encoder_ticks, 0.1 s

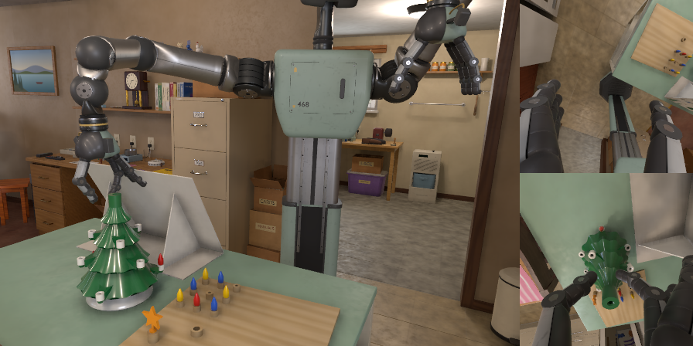R joints 114 64 -123 79 -82 15 -47, 520 -521 243, -2 5 -100, -86 50 4, 27, tips 0 -23 145, 23 102 129, 0 22 147, -23 97 134. L joints 151 24 -133 97 -74 52 -121, 511 194 502, 0 0 -100, 0 -100 0, 126, tips 0 76 145, 23 -74 147, 0 -74 147, -23 -74 147. Torso joints 876. Base. Camera 1304 -84 471, -98 -9 -20, -9 100 2
3348,2776,653,2944,1115,2219,1514,27,0,-23,145,23,102,129,0,22,147,-23,97,134,3768,2319,535,3153,1204,2638,672,126,0,76,145,23,-74,147,0,-74,147,-23,-74,147,876,0,0,2048

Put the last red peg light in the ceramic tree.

3422,2720,590,2971,1121,2273,1588,27,0,-24,145,23,103,129,0,22,147,-23,102,129,3769,2319,536,3153,1204,2638,672,126,0,76,145,23,-74,147,0,-74,147,-23,-74,147,875,0,0,2048
